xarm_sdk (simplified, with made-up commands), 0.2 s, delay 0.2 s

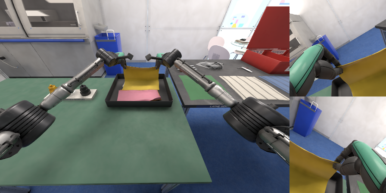R 803 -80 121, 46 14 -88, 89 0 46, 0, tips 15 42 124, 16 53 126, 6 45 63, -10 43 56, -22 42 51. L 804 129 127, 47 -14 -87, -88 -1 -47, 0, tips 14 -39 125, 17 -51 125, 6 -45 62, -10 -43 56, -22 -42 51. Base. Head 0 28. Camera 190 0 396, 75 0 -66, 0 -100 0
right.set_servo_cartesian([802.7, -80.3, 121.4, 152.3, -6.9, 93.6])
right.set_gripper_position(0)
right.move_thumb(15.4, 42.4, 124.4)
right.move_index(16.4, 52.8, 126.0)
right.move_middle(6.4, 45.2, 62.5)
right.move_ring(-10.2, 43.2, 55.9)
right.move_little(-22.1, 41.8, 50.8)
left.set_servo_cartesian([804.0, 129.3, 127.1, -151.6, -7.0, -93.4])
left.set_gripper_position(0)
left.move_thumb(14.2, -38.6, 125.2)
left.move_index(16.6, -51.0, 125.5)
left.move_middle(6.4, -45.2, 62.3)
left.move_ring(-10.1, -42.6, 55.8)
left.move_little(-22.0, -41.8, 50.9)
base.move(0.0, 0.0, 0.0)
head.move(0.0, 28.1)

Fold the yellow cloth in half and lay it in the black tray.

right.set_servo_cartesian([797.9, -80.6, 118.8, 152.8, -7.0, 93.5])
right.move_thumb(17.4, 59.6, 117.1)
right.move_index(20.2, 33.1, 117.9)
right.move_middle(6.4, 44.5, 63.1)
right.move_ring(-10.7, 43.0, 55.5)
right.move_little(-21.6, 41.8, 50.7)
left.set_servo_cartesian([798.5, 129.1, 126.1, -152.6, -7.1, -93.3])
left.move_thumb(16.7, -59.3, 117.6)
left.move_index(20.0, -30.3, 116.2)
left.move_middle(6.4, -44.8, 62.6)
left.move_ring(-10.5, -42.1, 56.1)
left.move_little(-21.4, -41.2, 51.0)
